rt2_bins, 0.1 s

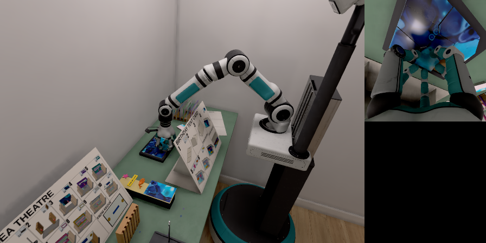R 603 229 40, 0 0 -100, -34 -94 0, 41, tips 0 -29 145, 28 -9 146, 19 26 145, -16 19 145, -25 -6 145. Base. Camera 195 1098 841, 28 -79 -55, -93 -37 4

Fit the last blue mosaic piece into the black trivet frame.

0 127 128 127 128 128 128 212 128 128 128 128 128 128 128 128 128 128 128 128 128 128 128 128 128 128
